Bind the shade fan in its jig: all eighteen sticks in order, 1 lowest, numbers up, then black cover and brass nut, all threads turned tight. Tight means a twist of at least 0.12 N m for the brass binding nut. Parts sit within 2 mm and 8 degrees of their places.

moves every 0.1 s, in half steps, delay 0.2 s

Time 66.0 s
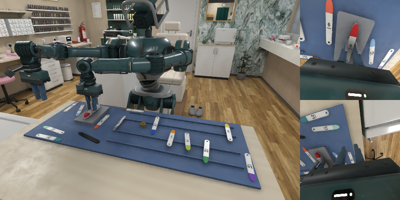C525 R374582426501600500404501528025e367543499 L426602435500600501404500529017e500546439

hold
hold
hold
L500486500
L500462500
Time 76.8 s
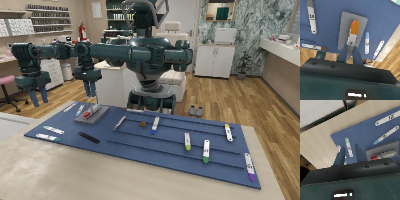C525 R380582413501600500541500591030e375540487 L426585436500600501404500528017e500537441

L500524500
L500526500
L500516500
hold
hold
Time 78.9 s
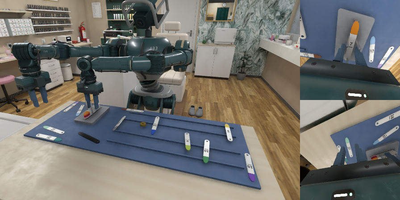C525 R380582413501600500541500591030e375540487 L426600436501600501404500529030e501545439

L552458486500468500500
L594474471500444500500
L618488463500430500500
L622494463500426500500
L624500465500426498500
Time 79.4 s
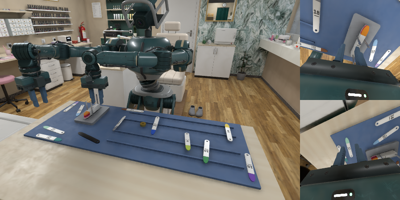C525 R380582413501600500541500591030e375540487 L436593434500600501400500509030e511541433

L624502465502426498500
L624504465502426500500e624494485
L622506465502426500500e622494495
L622506465500426498500e618498505
L624506463500426498500e618498515
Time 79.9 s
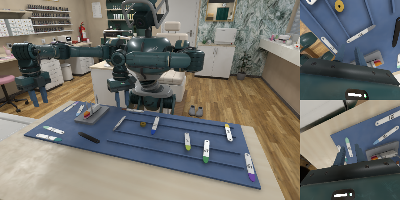C525 R380582413501600500541500591030e375540487 L471593424500600501420500440030e549539425

L624506463500426498500
L624506463502426500500
L620506465500428500500
L620508465500428498500
L620508465500428498500
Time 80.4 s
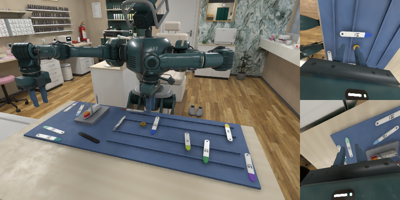C525 R380582413501600500541500591030e375540487 L500594416500600501468501405030e573539430

L622508465500426500500
L620508465500428500500
L620508465500428498500
L620510465500428498500e556508554
L620512465500428500500e550508554
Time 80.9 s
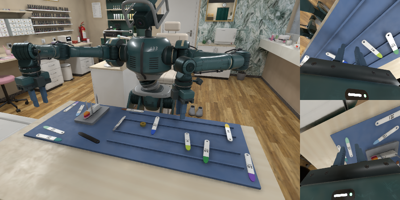C525 R380582413501600500541500591030e375540487 L532596407500600501533501406030e597543443

L622512465500428500500e542508550
L618512465500430500500
L604512469500438498500
L586512475500448498500
L558510484500466498500
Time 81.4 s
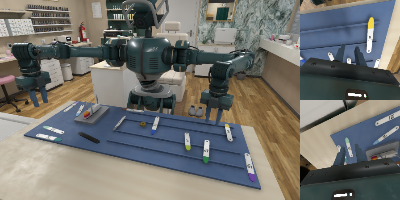C525 R380582413501600500541500591030e375541487 L563599399500600501584501446030e609546457

L536508490500480500500
L516506494500490500500
hold
hold
hold
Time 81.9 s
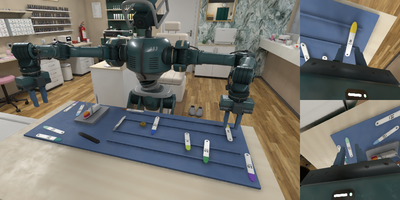C525 R380582413501600500541500591030e375541487 L577602395500600501596500473030e612547460

hold
hold
L498516498
L498530498498502500500
L498534498
L500526500
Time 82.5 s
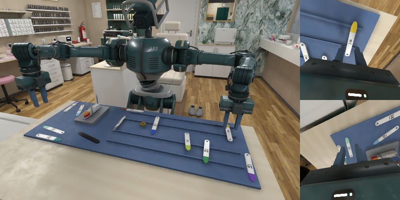C525 R380582413501600500541500591030e375541487 L577604395500600501596500472030e612548460

L500516500
hold
hold
hold
L500500500500500500470
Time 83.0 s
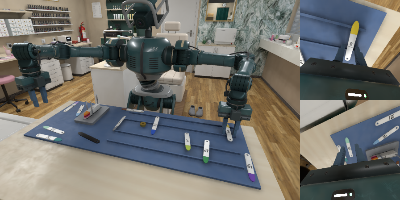C525 R380582413501600500541500591030e375541487 L577608395500600500596500472030e612548460

hold
hold
hold
L496488502500502500500
L490468504500506500500
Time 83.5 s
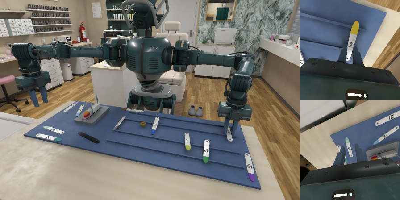C525 R380582413501600500541500591030e375541487 L577608395500600500596500472017e612548460

L464452510500522500500
L424448523500546500500
L394454531500562498500e476478468
L382462535502570498500
L382470535502570500500
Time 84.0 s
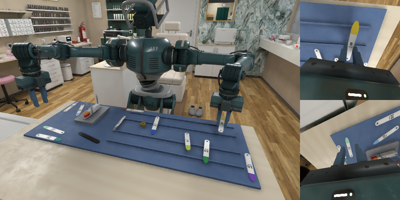C525 R380582413500600500541500591030e375541487 L563598398501600500584499445017e609546457

L380476535502572502500
L380478535502572500500
L378480535500572500500
L378482535500572500500e432480446
L380484537502572502500e422476449
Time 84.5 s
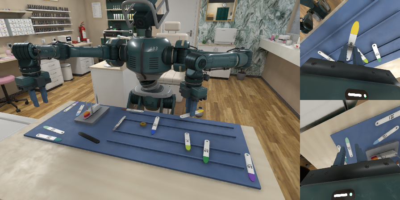C525 R380582413500600500541500591030e375540487 L531591407501600500533500406017e596541443

L380484537502572500500
L380486535500572500500
L380488535500572502500
L380488535502572502500
L380488535502572500500
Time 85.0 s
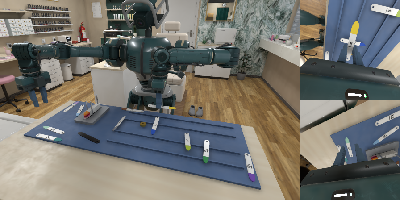C525 R380582413500600500541500591030e375540487 L503587415501600501474501403017e577537432

L378488535500572500500
L380490537500572502500e386490493
L382492535500572502500e388488503
L380492535500572502500e382494511
L378492535500572502500
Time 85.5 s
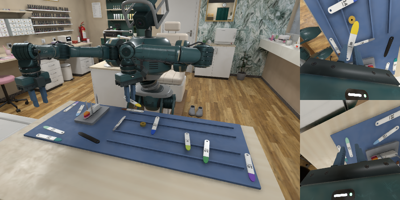C525 R380582413500600500541500591030e375541487 L468584425501600501417502445017e542534426

L378496535500572502500
L382498535500572502500
L388500533500568502500
L402502527498558502500
L428506518498542502500
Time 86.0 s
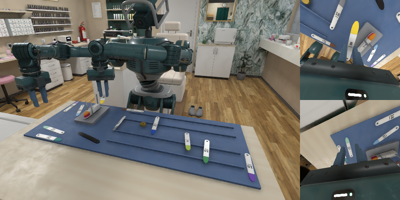C525 R380582413500600500541500591030e375541487 L437583434501600502400501506017e511535435

L458510510500526502500
L482510502500512500500
L494506500
hold
hold
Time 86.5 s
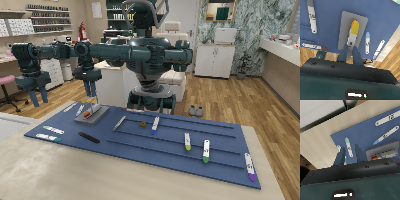C525 R380582413500600500541500591030e375541487 L426585436501600501404501529017e500537441

hold
L500504498
L500510496
L500516496
L500518498
L500524500
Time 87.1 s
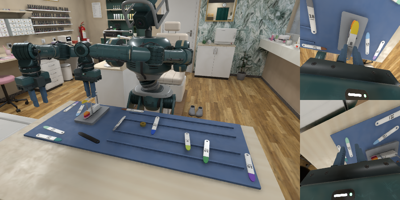C525 R380582413501600500541500591030e375541487 L426586436501600501404501528017e500537441

L500526500
L500518500
hold
hold
hold
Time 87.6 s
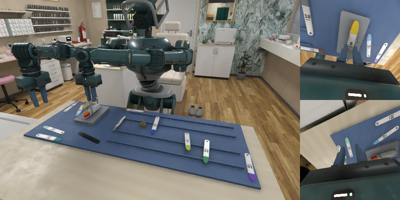C525 R380582413501600500541500591030e375541487 L426591436501600501404501528017e500540440

L500518500
L500536500
L500542500
L500534500
L500520500500500502500
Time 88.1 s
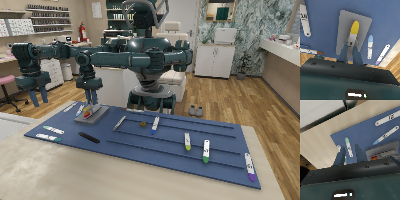C525 R380582413501600500541500591030e375541487 L426597436501600501404501528017e500543440

hold
hold
L500502500
hold
L500502500500500500513
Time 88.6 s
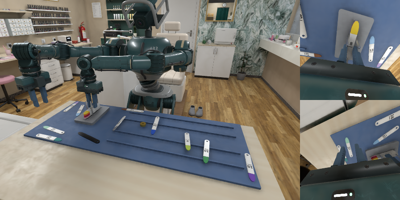C525 R380582413501600500541500591030e375541487 L426599436500600501404500528017e501544439

hold
hold
hold
L500494500
L500474500
